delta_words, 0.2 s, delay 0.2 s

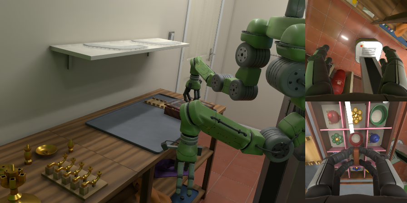R 310 566 1710, 0 100 0, 78 0 -63, 7, tips 18 -11 146, 18 12 146, -18 12 146, -18 -11 146. L 168 571 845, 0 100 0, 4 0 100, 126, tips 18 74 147, 18 -74 147, -18 -74 147, -18 74 147. Base. Camera 657, 4 33 94, 99 -11 0

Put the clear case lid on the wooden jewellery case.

R left 2 down 7 near 1 ccw 1 tipright 1 close 7t500526485i500463476m500464477r500536476 L right 0 B500500500
